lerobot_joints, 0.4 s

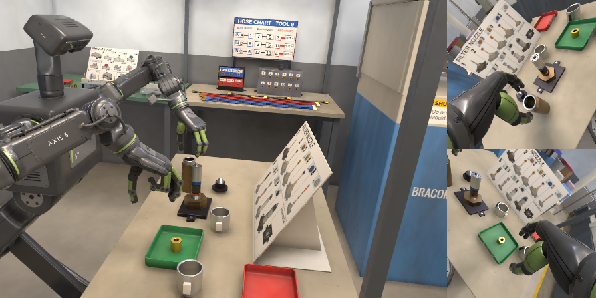R joints 114 76 -88 134 89 -74 39, 374 -229 178, 0 0 -100, 92 38 0, 69, tips 15 5 124, 24 88 125, 7 89 125, -10 40 66, -21 39 60. L joints 130 61 -115 134 84 -58 47, 387 159 149, 0 0 -100, -87 49 0, 60, tips 15 -9 124, 24 -84 125, 7 -84 125, -10 -40 64, -22 -40 56. Torso joints 350. Base. Camera 581 -942 572, -7 94 -35, 99 10 6
{"right_j1.pos": 113.5, "right_j2.pos": 75.6, "right_j3.pos": -88.0, "right_j4.pos": 134.1, "right_j5.pos": 88.8, "right_j6.pos": -74.2, "right_j7.pos": 39.3, "right_grip.pos": 72, "right_thumb_x.pos": 14.8, "right_thumb_y.pos": 4.7, "right_thumb_z.pos": 124.1, "right_index_x.pos": 24.1, "right_index_y.pos": 88.4, "right_index_z.pos": 125.4, "right_middle_x.pos": 6.6, "right_middle_y.pos": 88.7, "right_middle_z.pos": 125.4, "right_ring_x.pos": -10.2, "right_ring_y.pos": 40.4, "right_ring_z.pos": 66.0, "right_little_x.pos": -21.3, "right_little_y.pos": 39.3, "right_little_z.pos": 59.7, "left_j1.pos": 129.9, "left_j2.pos": 61.1, "left_j3.pos": -114.9, "left_j4.pos": 134.0, "left_j5.pos": 84.1, "left_j6.pos": -57.5, "left_j7.pos": 47.4, "left_grip.pos": 63, "left_thumb_x.pos": 14.6, "left_thumb_y.pos": -8.7, "left_thumb_z.pos": 124.2, "left_index_x.pos": 23.8, "left_index_y.pos": -83.9, "left_index_z.pos": 125.3, "left_middle_x.pos": 6.7, "left_middle_y.pos": -84.2, "left_middle_z.pos": 125.2, "left_ring_x.pos": -9.9, "left_ring_y.pos": -40.4, "left_ring_z.pos": 63.6, "left_little_x.pos": -21.9, "left_little_y.pos": -39.8, "left_little_z.pos": 55.8, "t1.pos": 350.5, "forward.pos": 0.0, "left.pos": 0.0, "turn_left.pos": 0.0}

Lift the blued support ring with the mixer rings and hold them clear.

{"right_j1.pos": 113.6, "right_j2.pos": 75.6, "right_j3.pos": -88.0, "right_j4.pos": 134.0, "right_j5.pos": 88.9, "right_j6.pos": -74.3, "right_j7.pos": 39.3, "right_grip.pos": 71, "right_thumb_x.pos": 14.7, "right_thumb_y.pos": 4.6, "right_thumb_z.pos": 124.0, "right_index_x.pos": 24.1, "right_index_y.pos": 88.9, "right_index_z.pos": 125.4, "right_middle_x.pos": 6.6, "right_middle_y.pos": 89.2, "right_middle_z.pos": 125.3, "right_ring_x.pos": -10.4, "right_ring_y.pos": 40.0, "right_ring_z.pos": 65.5, "right_little_x.pos": -20.9, "right_little_y.pos": 39.7, "right_little_z.pos": 59.1, "left_j1.pos": 131.9, "left_j2.pos": 45.1, "left_j3.pos": -109.3, "left_j4.pos": 124.1, "left_j5.pos": 91.7, "left_j6.pos": -58.5, "left_j7.pos": 51.9, "left_grip.pos": 62, "left_thumb_x.pos": 14.6, "left_thumb_y.pos": -9.9, "left_thumb_z.pos": 124.2, "left_index_x.pos": 23.8, "left_index_y.pos": -83.7, "left_index_z.pos": 125.3, "left_middle_x.pos": 6.7, "left_middle_y.pos": -84.0, "left_middle_z.pos": 125.2, "left_ring_x.pos": -9.9, "left_ring_y.pos": -40.4, "left_ring_z.pos": 65.8, "left_little_x.pos": -21.8, "left_little_y.pos": -39.8, "left_little_z.pos": 59.1, "t1.pos": 350.0, "forward.pos": 0.0, "left.pos": 0.0, "turn_left.pos": 0.0}
